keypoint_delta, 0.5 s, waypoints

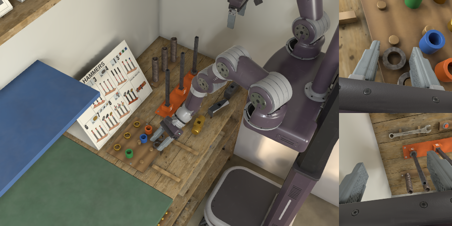R 296 1060 1354, 0 100 0, -53 0 -85, 94. L -44 1426 952, -66 62 -43, -54 0 84, 48. Base. Camera 1452, 1 79 62, 100 -1 0

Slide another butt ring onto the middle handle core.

R500500500500500501500501501 L500501500527501460474501541 B500500500
